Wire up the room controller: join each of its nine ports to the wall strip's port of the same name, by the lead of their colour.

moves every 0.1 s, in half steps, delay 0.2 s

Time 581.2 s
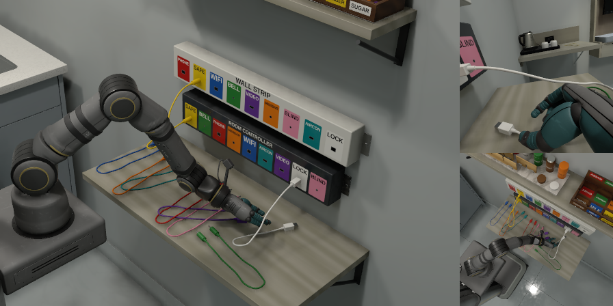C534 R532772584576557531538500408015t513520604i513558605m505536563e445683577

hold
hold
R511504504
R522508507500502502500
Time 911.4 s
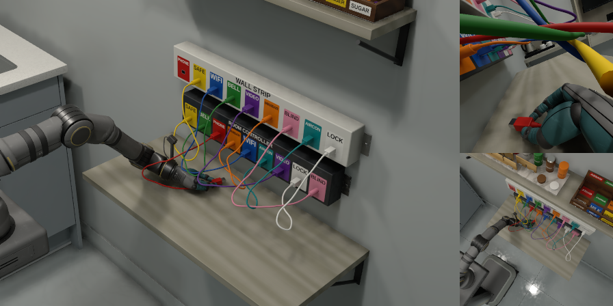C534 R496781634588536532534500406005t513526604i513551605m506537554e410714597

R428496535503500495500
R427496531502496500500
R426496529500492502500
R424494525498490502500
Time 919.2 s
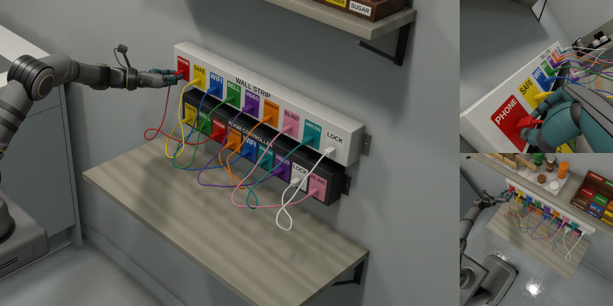C534 R470716673571514569570500429011t513523604i513556605m505536558e392680593

R495490495t500501500i500499500m500501506
R485478489
R467466479498500502500m500501504
R448458469497500505500t500496500i500503500m500500501
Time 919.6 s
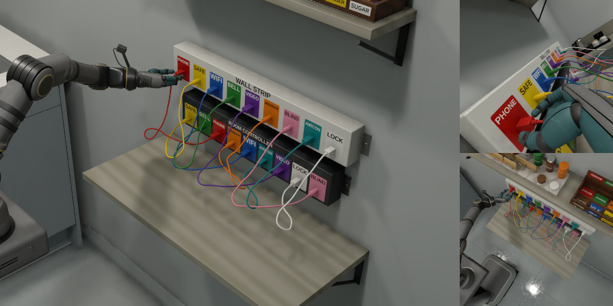C534 R469715673571514569570500429016t513520604i513560605m505536562e391679593

R431454456493500508500t500491500i500509500m500500498
R423454448490500510500t500485500i500514500m500500497
R421456440487500513500t500486500i500513500
R424458435485500516500
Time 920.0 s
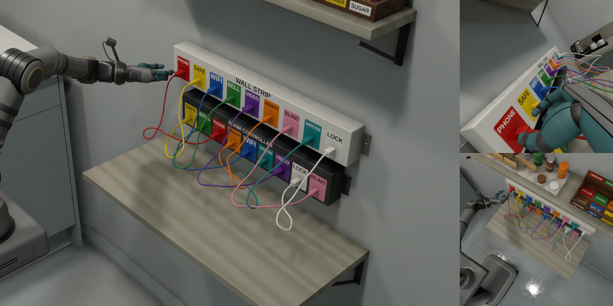C534 R461709668570517569570501429020t513517604i513562605m505537565e386672586

R429458430483500516500m500500499
R432460427482500518500
R438462426480500521500
R447464430482500520500
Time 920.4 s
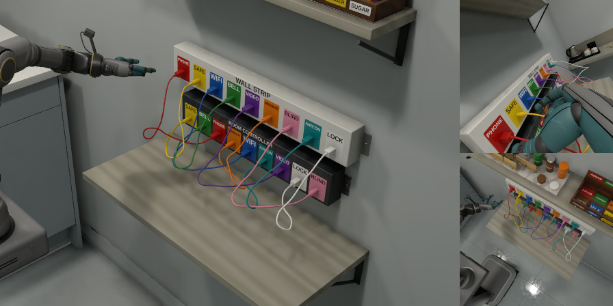C534 R447701657568528568570500429040t513503604i513575605m505537563e375662574

R460470441483500516500
R472478457487500513500
R487488476
R495494489
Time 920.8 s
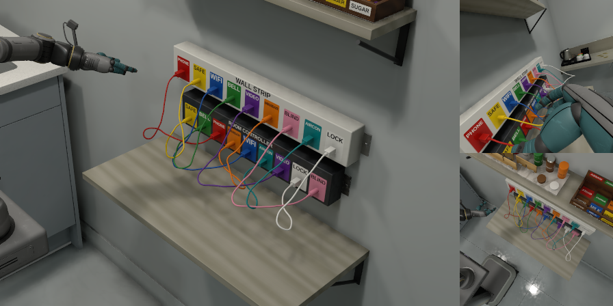C534 R437696644564543564571500429041t513503604i513575605m505537562e362658561

hold
hold
hold
hold
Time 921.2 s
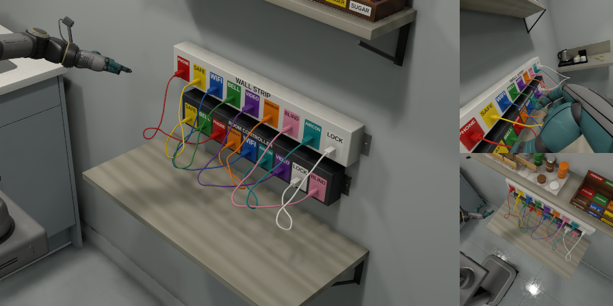C534 R435694641563547562570500429041t513503604i513575605m505537562e359658558

R502500502
hold
hold
hold
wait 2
